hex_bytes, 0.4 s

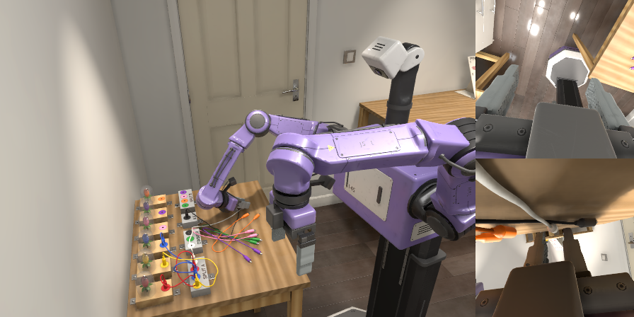R -21 855 1201, 64 55 54, -64 0 77, 24. L 78 500 535, 0 100 0, -36 0 93, 94. Base. Camera 882, -3 47 88, 100 6 0

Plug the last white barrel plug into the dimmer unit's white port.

82D7FC822800800800BDF800800800800800800000800800800
